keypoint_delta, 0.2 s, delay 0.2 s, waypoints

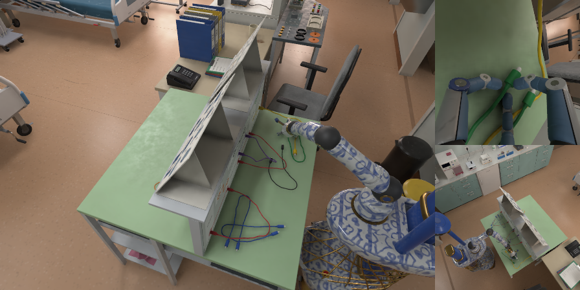R 416 1173 1147, 8 74 67, 90 -34 26, 22, tips 0 -19 133, 17 10 133, -16 10 133. Base. Camera 1185, 0 75 66, 100 0 0

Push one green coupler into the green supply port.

R502502500507497503489503499t500506500i496498500m504498500
